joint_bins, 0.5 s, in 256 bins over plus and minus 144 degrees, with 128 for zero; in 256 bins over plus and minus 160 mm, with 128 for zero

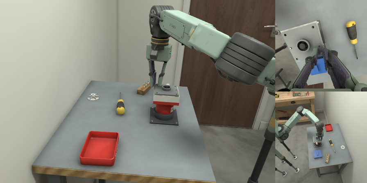R joints -35 111 77 107 67 96 -140, 643 -173 139, 0 0 -100, 91 -42 0, 15. Torso joints 585. Base. Camera 804 616 473, -10 -90 -43, -99 9 4

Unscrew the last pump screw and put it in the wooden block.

130 124 125 127 131 132 165 31 128 128 128 128
